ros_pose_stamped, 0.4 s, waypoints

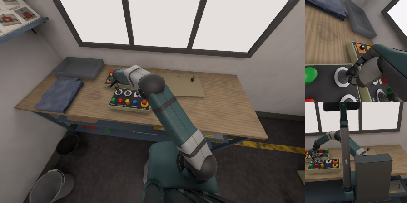R 559 526 116, 0 0 -100, 70 71 1, 14, tips 16 26 124, 15 65 126, 6 44 63. Base. Camera 12 180 747, 57 5 -82, 9 -100 0
pose: {position: {x: 0.5589, y: 0.5262, z: 0.1158}, orientation: {x: 0.380, y: 0.925, z: 0.003, w: 0.001}}
gripper: {position: 0.0139}
thumb: {thumb_x: 0.0156, thumb_y: 0.0258, thumb_z: 0.1242}
index: {index_x: 0.0155, index_y: 0.0650, index_z: 0.1256}
middle: {middle_x: 0.0062, middle_y: 0.0445, middle_z: 0.0626}
base: {forward: 0.0000, left: 0.0000, turn_left: 0.000}

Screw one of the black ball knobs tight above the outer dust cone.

pose: {position: {x: 0.5586, y: 0.5260, z: 0.1161}, orientation: {x: 0.380, y: 0.925, z: 0.003, w: 0.002}}
gripper: {position: 0.0184}
thumb: {thumb_x: 0.0046, thumb_y: 0.0236, thumb_z: 0.1241}
index: {index_x: 0.0257, index_y: 0.0671, index_z: 0.1256}
middle: {middle_x: 0.0062, middle_y: 0.0437, middle_z: 0.0660}
